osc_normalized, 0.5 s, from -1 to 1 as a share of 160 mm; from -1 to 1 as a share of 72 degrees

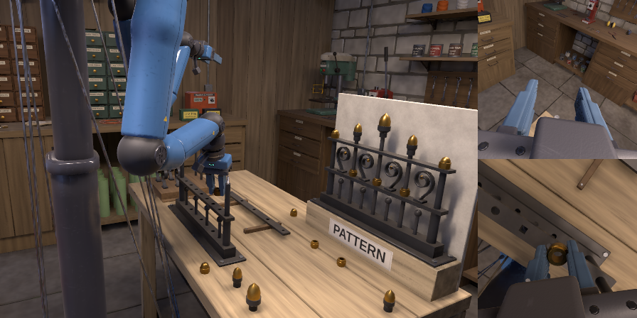R 284 -34 184, 19 19 -96, 71 -70 0, 26. L 491 496 578, 79 54 -29, 57 -82 0, 50. Base. Camera -166 -1034 573, 45 86 -25, 89 -45 3

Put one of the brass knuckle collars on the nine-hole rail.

[-0.052, 0.036, -0.127, 0.000, 0.000, 0.000, 0.99, 0.000, 0.000, 0.000, 0.000, 0.000, 0.000, -0.06, 0.000, 0.000, 0.000]
